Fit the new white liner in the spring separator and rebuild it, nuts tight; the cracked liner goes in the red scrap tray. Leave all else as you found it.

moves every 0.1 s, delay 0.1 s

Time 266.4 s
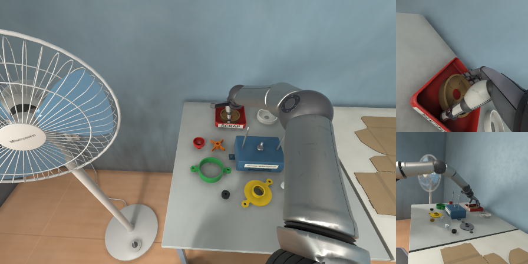C548 R535639400500600500508500600080t512487602i518588605m503589605r489588602e552559313 E478548

hold
Rt501501501
hold
hold
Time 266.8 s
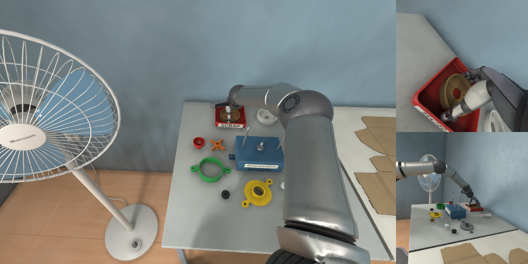C548 R535639400500600500508500600080t512486602i518592603m503592604r489592601e552559313 E478548

Rt500501500
hold
hold
R500493499
R500482499
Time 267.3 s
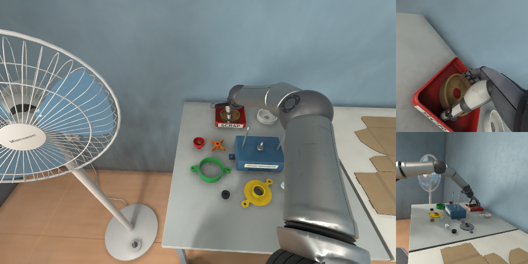C548 R535639400500600500508500600080t513488602i518592603m503592604r489592601e552559313 E478548

R501470499
R503461499
R517461499500502500500e519485490
R539468499500505500500
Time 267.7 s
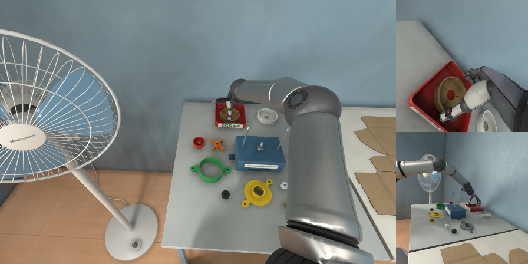C548 R535630401500600500508500600080t513488602i518592603m503592604r489592601e555554311 E478548

R561480500500509500500
R575491500500510500500
R580502500500511500500
R579510500500511500500
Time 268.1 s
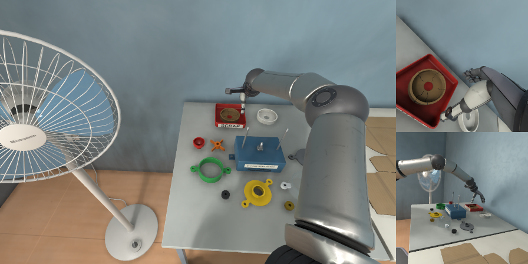C548 R551624401500600500515500599080t513488602i518592603m503592604r489592601e562554309 E478548

R568518500500509500500
R548526500500507500500
R528525500
R512517499
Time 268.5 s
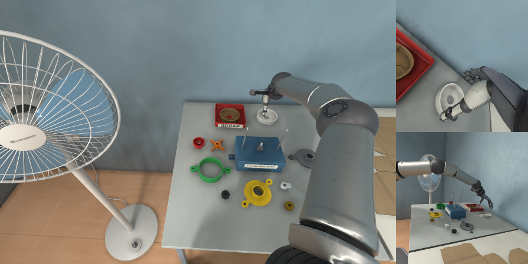C548 R573629401499600500525501597080t513488602i518592603m503592604r489592601e569561307 E478548

hold
hold
hold
hold
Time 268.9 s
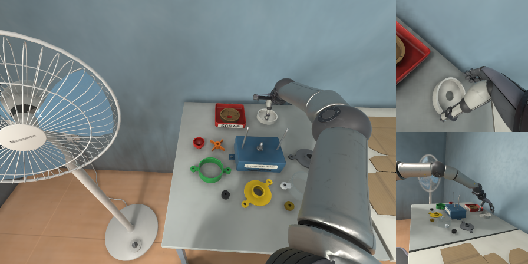C548 R576633401499600500527500596080t513488602i518592603m503592604r489592601e569564308 E478548

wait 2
R499506499t500495497i500504497m500505497r500505497
R499513500
R500518500500500499500
R500518500i500502499
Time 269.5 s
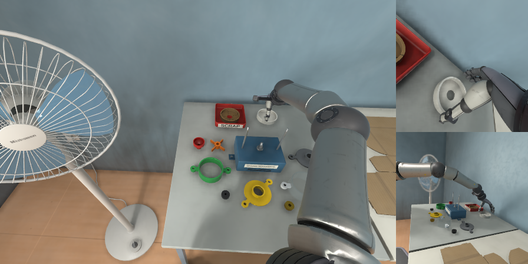C548 R576635401500600500527501596080t513484600i518594601m503595602r489595599e568565308 E478548

R499513499
hold
hold
hold
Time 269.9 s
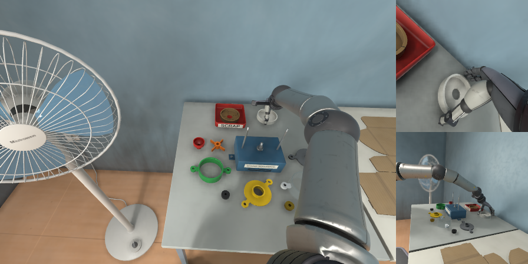C548 R577640401500600500527500596080t513483599i518596600m503597601r489597598e567568309 E478548

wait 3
Rt500504503i500495503m500495503r500495503
hold
Rt500504502i500495503m500495503r500495503
Rt500507503i500494503m500495502r500495502
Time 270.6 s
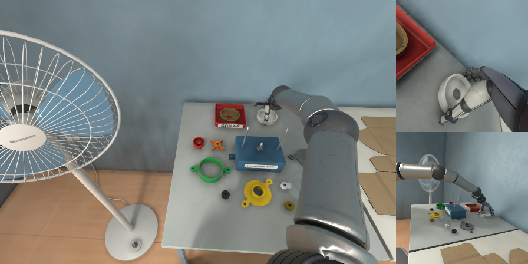C548 R577640401500600500527500596080t513485601i518593602m503593603r489593600e567568309 E478548

Rt500507502m500495501r500494501
Rt500505502i500495502m500495501
Rt500499500i500501500m500495500r500495500
Rt500498499m500495500r500495500
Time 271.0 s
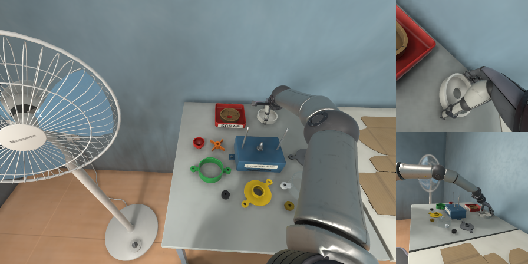C548 R577640401500600500527500596080t513490603i518588605m503587605r490586602e567568309 E478548

Rt500503501i500498501m500499500
Rt500514503i500493502m500499500
Rt500523505i499489503m500497501
Rt500523504i499488503m500494501r500496501
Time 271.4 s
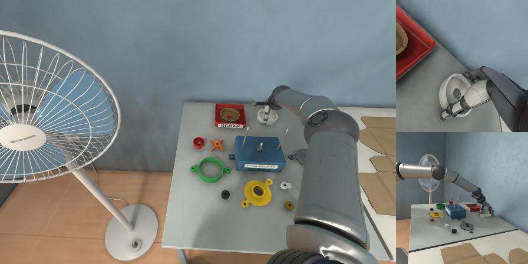C548 R577640401500600500527500596080t513491604i518586605m503586605r489583602e567568310 E478548

R499492499t500524503i499486502m500490500
R498481498500499500500i499485502e507490495
R490468493501497500500e514477490
R477457485501494500500i499488502
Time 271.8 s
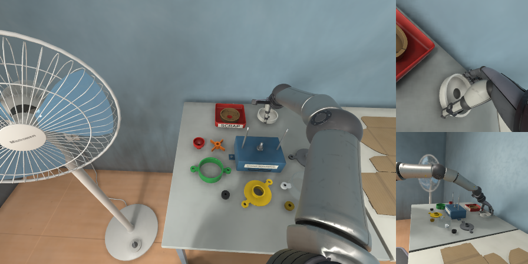C548 R576637401500600499527500596080t513492604i518584606m503585605r489583603e567567309 E478548

R462454476500490500500
R450457468500487500500
R443463463500485500500
R439466461500484500500t498523503r501496500e512466476
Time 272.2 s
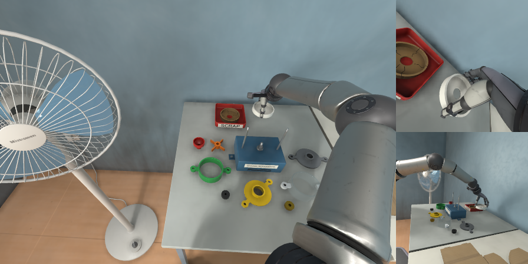C548 R564624394500600500516500599080t513492604i518584605m503585605r489583603e573554303 E478548

R438468460500484500500e510472478
R438468461500484500500
R438468461499484500500
R438468461499483500500
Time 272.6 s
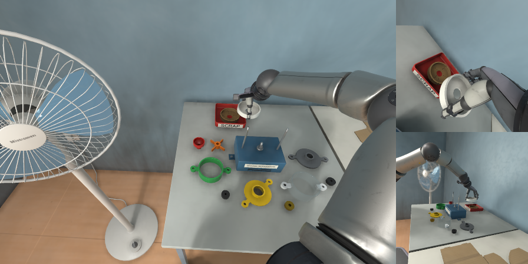C548 R545614382500600501498499600080t513492604i518584606m503585605r489583602e576543296 E478548

R438468461499483500500e497480487
R438468461500483500500e495481489
R438468461500484500500e493482491
R439469462500484500500
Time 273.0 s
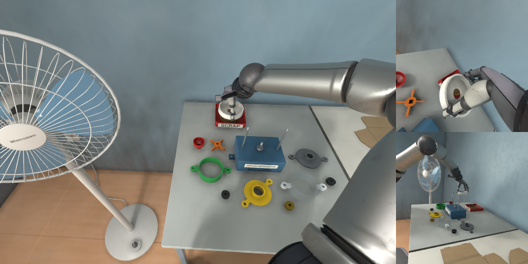C548 R525604370500600500480500598080t513492604i518584606m503585605r489583602e575536291 E478548

R445472466500486500500
R455477472499488501500
R469484480499492501500
R482491488
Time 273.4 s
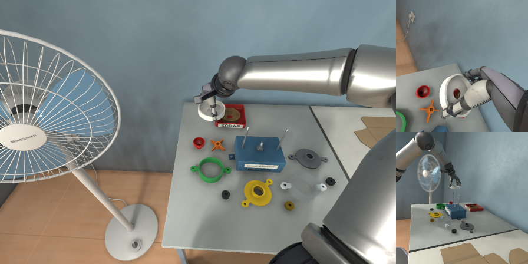C548 R508595360500600501465500594080t513492604i518584606m503585605r489583602e571530290 E478548

R492496494500498500500
R497498498
hold
hold
B500501496
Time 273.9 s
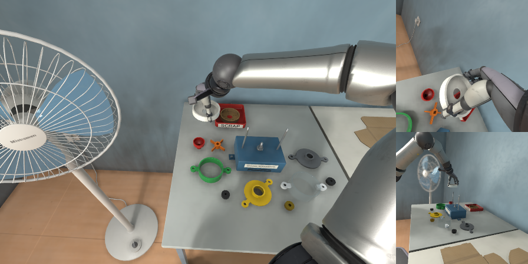C548 R505594358500600500462500593080t513492604i518584606m503585605r489583602e570529289 E478548

B501502485
Rt498524503i499489502m501491501r502495501 B501505470
B502507454
B502509442
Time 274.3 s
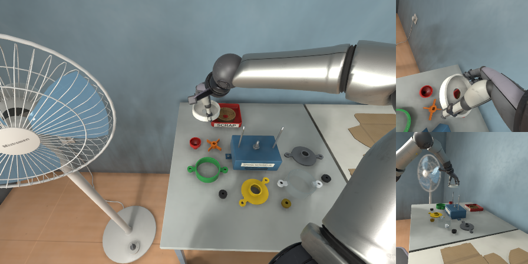C548 R505594358500600500462500593080t512492604i518584606m503585605r489583602e570529289 E478548

B503510433
Rt499523503r501496500 B503511429
B503511428
B503510433
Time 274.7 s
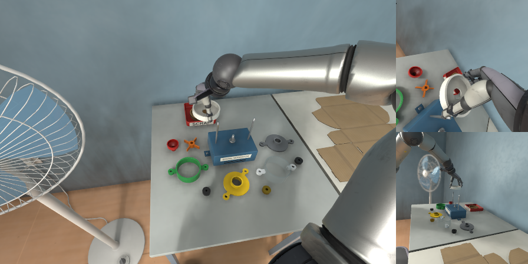C548 R505594358500600500462500593080t512492604i518584606m503585605r490583602e570529289 E478548

B503509441
B502507453
B501505467
B501502484
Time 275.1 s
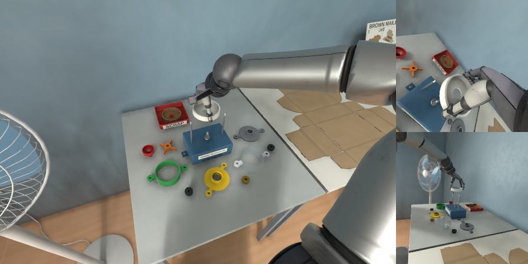C548 R505594358500600500462500593080t512492604i518584606m503585605r490583602e570529289 E478548

hold
hold
hold
Rt500523503r501495501
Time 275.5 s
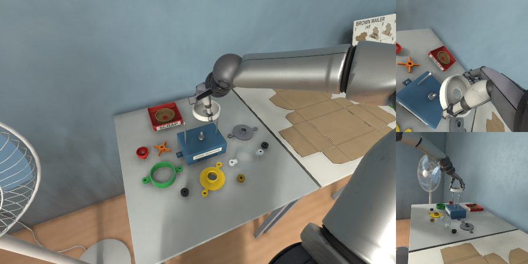C548 R505594358500600500462500593080t512492604i518584606m503585605r490583602e570529289 E478548

hold
hold
R497511500
R494524500
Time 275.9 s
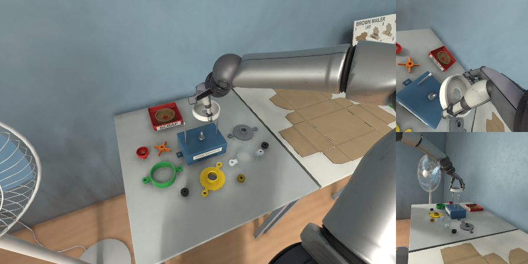C548 R505594358500600500462500593080t512492604i518584606m503585605r490583602e570529289 E478548

R491541500
R490550500e482507518
R493550499
R495541499
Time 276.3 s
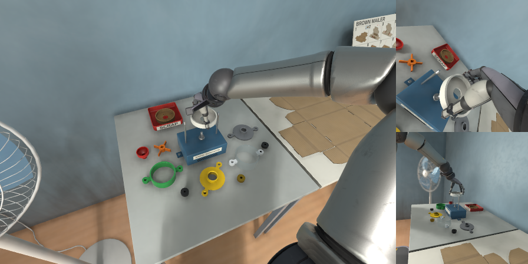C548 R503604358500600500463500593080t512492604i518584606m503585605r490583602e565529293 E478548

R497526499t501523504i498490502r500496500
hold
hold
R500500499
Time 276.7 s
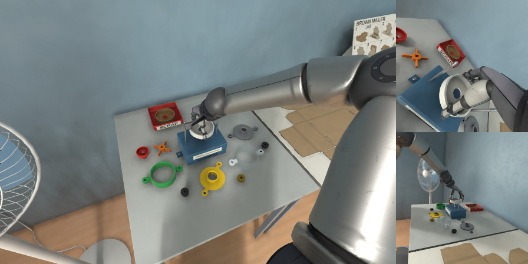C548 R502615358500600500462500593080t513491604i517584606m503585605r489583602e562532297 E478548

hold
Rt498523504i499489502r501495501
hold
hold
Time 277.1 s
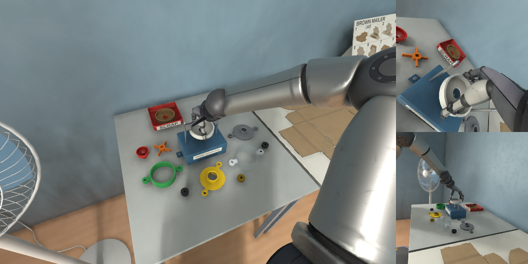C548 R502615358500600500462500593080t513491604i517584606m503585605r489583602e562532297 E478548

R500502498
R500505497
R500510497
R499512498
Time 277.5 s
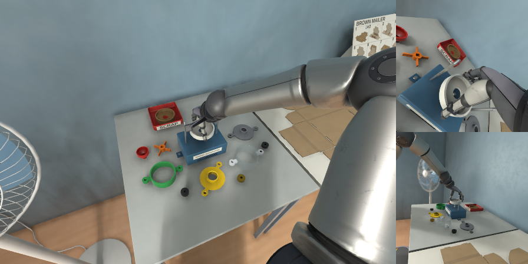C548 R503617357500600500463500593080t513491604i517584606m503585605r489583603e562532297 E478548

R499516499
R499519499
R500519499
R500515499
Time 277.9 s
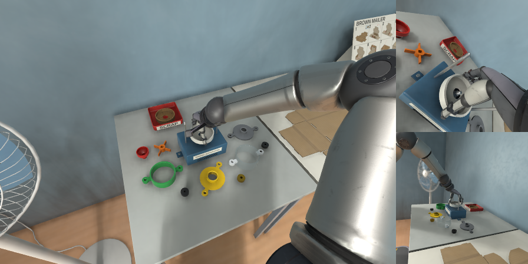C548 R502622357500600500462500593080t513491604i517584606m503585605r489583603e561534299 E478548

R500509499
Rt497523504i499490502r502496500
hold
hold
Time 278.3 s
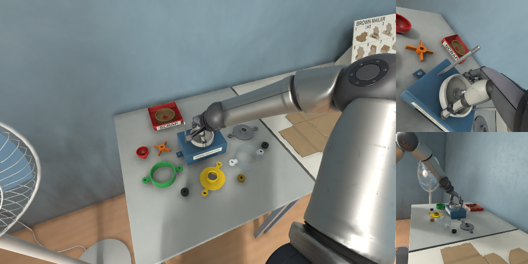C548 R503625357500600500462500593080t512491603i518584606m503585605r489583602e561536301 E478548

Rt499518504i499493502m501493501r501497501
Rt500506502i500497501m500498501r500499500
Rt500499500i499500500m500501500r500501500
Rt500498500i500501500m500502500r500502500
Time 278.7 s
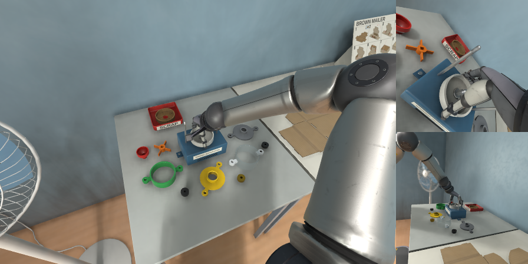C548 R503625357500600500463500593080t512490603i518586605m503586606r489583602e561536301 E478548

Rt500497499i499502499m500503499r500503500
Rt500496498i500503499m500504499r500504500
Rt500493496i500508495m500508496r500510497
Rt500496497i500507496r500509497
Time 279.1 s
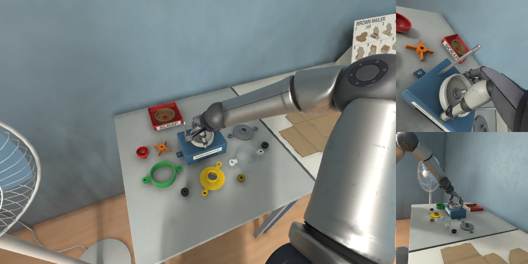C548 R503625357500600500463500593080t513487602i518589604m503590605r489587602e561536301 E478548

Rr500507497
Rt501500500
hold
hold
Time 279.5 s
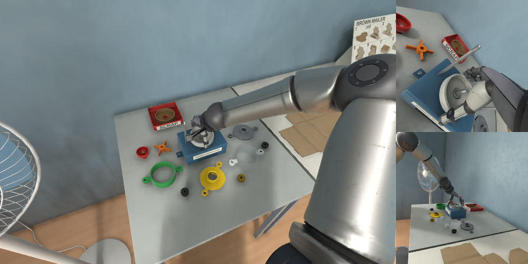C548 R503625357500600500463500593080t513484600i518595601m503596602r489596599e561536301 E478548

hold
Rt499500499
hold
Rt499500500
R499498499
R499493499
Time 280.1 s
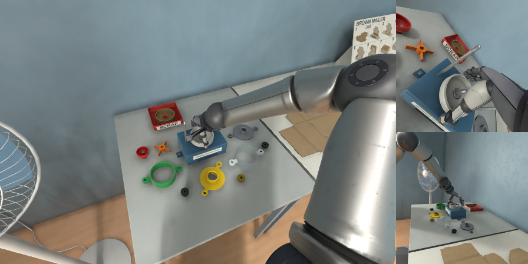C548 R503625357500600500463500593080t512484600i518595601m503596602r489596599e561536301 E478548

R499487499
R499483499
R499482499
R499486499
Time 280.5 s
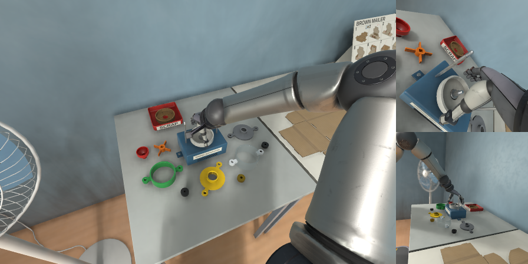C548 R502621357500600500463500593080t512484600i518595601m503596602r489596599e561534299 E478548

hold
hold
R500499500
hold
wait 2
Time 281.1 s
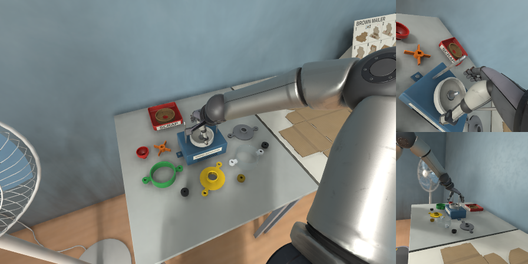C548 R503619357500600500462500593080t512484600i518595601m503596602r489596599e561532298 E478548

Rt500501501i501498502m501499501r500493502
Rt500503502i501496503m501497502r500466500
Rt500505503i502494503m502495503r501442479
Rm501495502r502449461
Rt501504502i501497501m501497502r501472459
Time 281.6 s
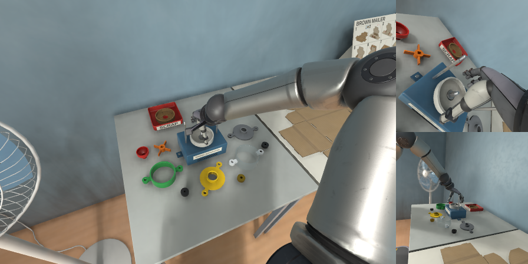C548 R503619357500600500463500593080t512486602i519592603m504593603r490561598e561532298 E478548

R499499499
hold
Rr501500496
R499492499t500508501i500487501m500491500
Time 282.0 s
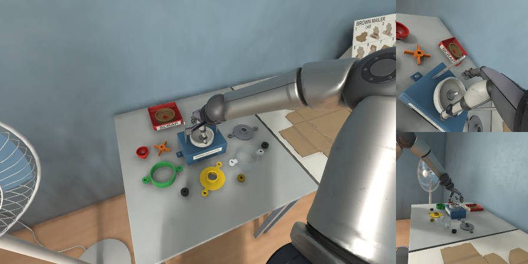C548 R503619357500600500463500593080t513490603i520589604m505590605r491533557e561532298 E478548

R499479499t499516501i500484501m500488500
R499461499i500486501m500489500e508488486
R497442499t500511500i500488500m500488500e512486481
R484440499500499500500t500512500i500488500m500488500
